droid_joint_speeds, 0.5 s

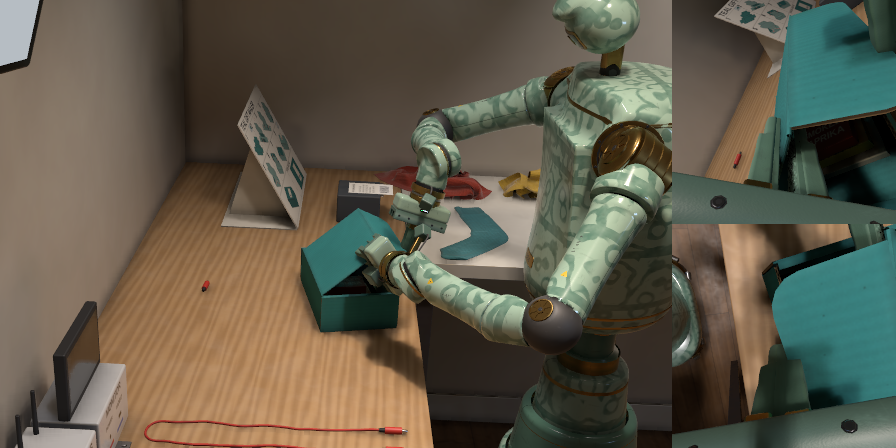R joints 70 26 -84 119 83 -102 24, 396 -26 121, 28 19 -94, 95 11 30, 0. L joints 39 40 -61 104 100 -17 -102, 479 24 144, 42 -88 -21, -57 -8 -82, 8. Torso joints 400. Base. Camera 549 1679 874, -1 -93 -37, -100 -1 4

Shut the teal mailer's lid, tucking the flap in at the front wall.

[-0.07, -0.01, -0.01, -0.09, -0.11, 0.08, -0.10, 1.00, -0.41, -0.16, 0.34, -0.05, 0.17, -0.09, -0.83, 1.00, 0.000, 0.000, 0.000, 0.000]
